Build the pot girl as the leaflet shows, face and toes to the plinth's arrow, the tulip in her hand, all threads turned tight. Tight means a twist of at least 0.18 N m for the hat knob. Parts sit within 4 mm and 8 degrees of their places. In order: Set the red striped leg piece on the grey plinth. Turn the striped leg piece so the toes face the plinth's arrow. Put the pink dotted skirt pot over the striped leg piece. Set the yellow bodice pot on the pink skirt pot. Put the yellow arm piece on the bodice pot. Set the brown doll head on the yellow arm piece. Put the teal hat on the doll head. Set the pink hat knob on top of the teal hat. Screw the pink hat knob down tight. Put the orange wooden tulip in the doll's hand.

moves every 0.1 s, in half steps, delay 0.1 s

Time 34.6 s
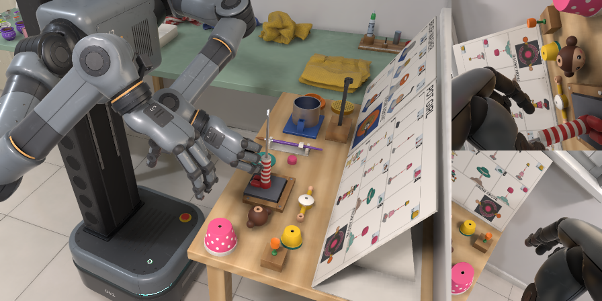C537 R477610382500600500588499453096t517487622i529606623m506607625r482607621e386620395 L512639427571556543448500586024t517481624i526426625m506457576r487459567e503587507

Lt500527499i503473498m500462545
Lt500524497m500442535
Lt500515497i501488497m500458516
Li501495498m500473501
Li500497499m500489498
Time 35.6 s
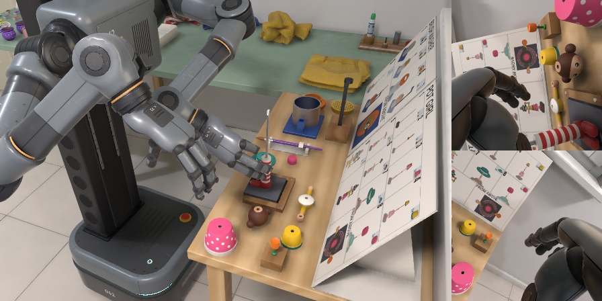C537 R477610382500600500588499453096t517487622i529606623m506607625r482607621e386620395 L509640426565564541447501585086t517505624i528403625m506402624r487459567e503588507

L464510476465490551500m500501500e517524522
L471508475461488555500t500494501i500504500m500503500r500500498
L481508471458486555500t501500500i500501500m500501500r500501500
L490508468457484553500t500501500i500499500r500500501
L497512465454484553500t500502499m500499500
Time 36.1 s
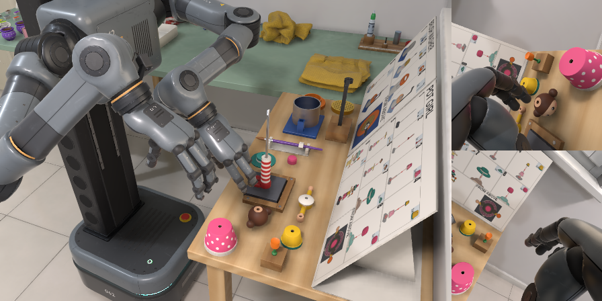C537 R477610382500600500588499453096t517487622i529606623m506607625r482607621e386620395 L500644416516598513436501577078t517501624i528406625m506406625r487460566e509600516

L503514459453486552500e512556543
L509516456453488549500
L510520452453490546500
L510522455460492539500
L506518465471494527500
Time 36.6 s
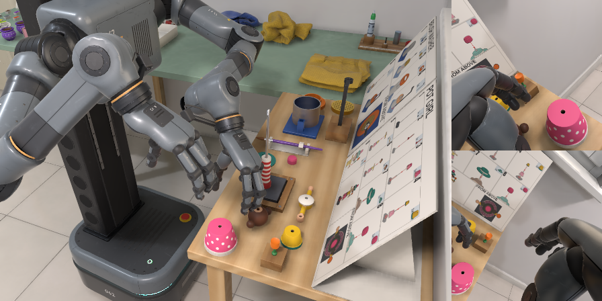C537 R477610382500600500588499453096t517487622i529606623m506607625r482607621e386620395 L500649403473592471428500569080t517501623i528405625m506405625r487459567e509616524

L502512479482496513500
L500504492493500504500
hold
hold
hold
L491510490
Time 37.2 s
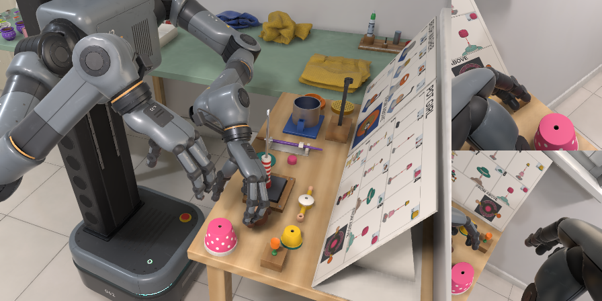C537 R477610382500600500588499453096t517487622i529606623m506607625r482607621e386620395 L500650400468587464427501569080t517501623i528405625m506405625r487459567e507619525

L481522479
L477526475
L480526478t500496500i500502500m500503500
L484524482t500494500i500504500m500505500
L488520487t500494500i500504500m500505500
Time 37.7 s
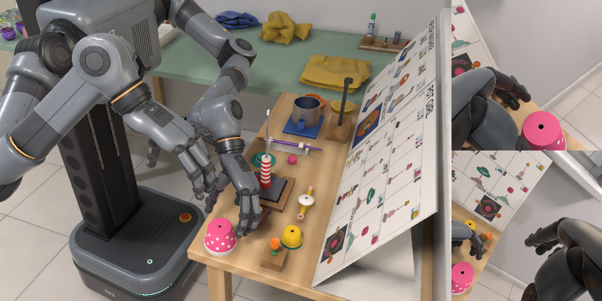C537 R477610382500600500588499453096t517487622i529606623m506607625r482607621e386620395 L496656395468588464427501569078t517500623i528406625m506406625r487459567e504621520

L489518491t500495500i500504500m500505500e493502493
L490516493i500504500m500505500
L496508496i500504500
Lt500495500i500501500r500500499
Lt500499500i500501500
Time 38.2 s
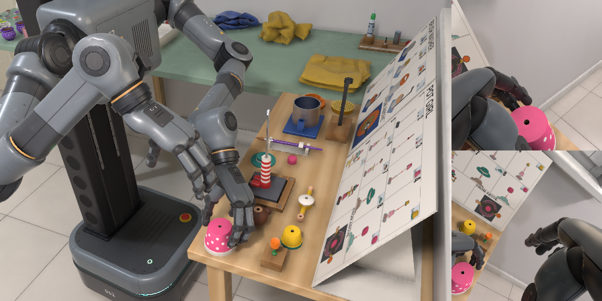C537 R477610382500600500588499453096t517487622i529606623m506607625r482607621e386620395 L493660392468588464427501569064t517493623i527412625m506414625r487459567e501622518

Li500501500
Lt500498500i500502500m500503500
L500502500t500495500i500504500m500505500r500500501
Li500505500m500505500
Lt500495500i500505500m500505500
Lt500501500i500505500m500499500
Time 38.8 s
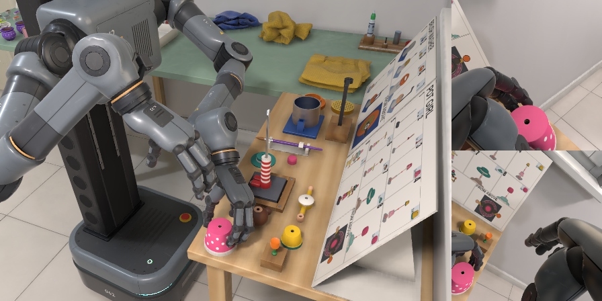C537 R477610382500600500588499453096t517487622i529606623m506607625r482607621e386620395 L493660392468588464427501569055t517489623i527417625m506417625r487459567e501622518

Li500505500
Li500505500
Lt500495500i500501500m500503500r500500499
Lt500487499i500504499m500506499r500500497
Lt501480498i500507499m500509498
Lt501480498i499508499m500509498r500500497
Lt501480497i499510499m500510498r500500497
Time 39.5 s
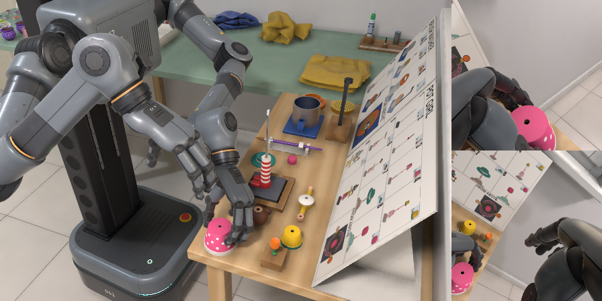C537 R477610382500600500588499453096t517487622i529606623m506607625r482607621e386620395 L493660392468588464427501569051t517487623i526421625m506418624r487459564e501622518

Lr500500497
Lr500500497
L501498501r500500497
L501480501499504501500
L503456503499508501500r500499497
